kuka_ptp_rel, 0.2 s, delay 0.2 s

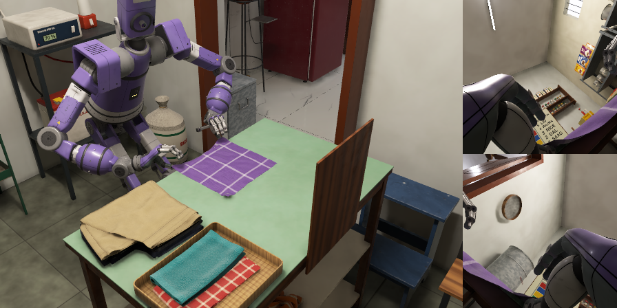R joints 20 49 -26 110 29 33 -5, 464 -143 826, 82 47 -32, 17 33 93, 36, tips 15 21 125, 21 72 126, 4 73 125, -12 73 122. L joints 60 59 -83 113 -106 -53 136, 464 94 826, 83 -46 -32, -18 33 -93, 37, tips 15 -20 124, 21 -73 125, 4 -72 125, -12 -73 122. Torso joints 348. Base. Camera 1569 -1061 1766, -56 62 -54, 75 66 -2

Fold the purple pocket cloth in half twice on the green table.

R: PTP_REL {A1 -0.09, A2 0.28, A3 0.20, A4 0.40, A5 0.38, A6 -1.09, A7 0.17}
R: GRIP(22.9)
R: SET_thumb({thumb_x 0.1, thumb_y 2.6, thumb_z 0.0})
R: SET_index({index_x 0.0, index_y -3.4, index_z 0.0})
R: SET_middle({middle_x 0.0, middle_y -2.3, middle_z 0.5})
R: SET_ring({ring_x 0.0, ring_y -3.7, ring_z 0.0})
L: PTP_REL {A1 0.08, A2 0.31, A3 0.13, A4 0.41, A5 1.12, A6 1.00, A7 -0.17}
L: GRIP(25.0)
L: SET_thumb({thumb_x 0.1, thumb_y -2.2, thumb_z 0.0})
L: SET_index({index_x 0.0, index_y 2.3, index_z 0.0})
L: SET_middle({middle_x 0.0, middle_y 2.9, middle_z 0.0})
L: SET_ring({ring_x 0.0, ring_y 2.9, ring_z 0.0})
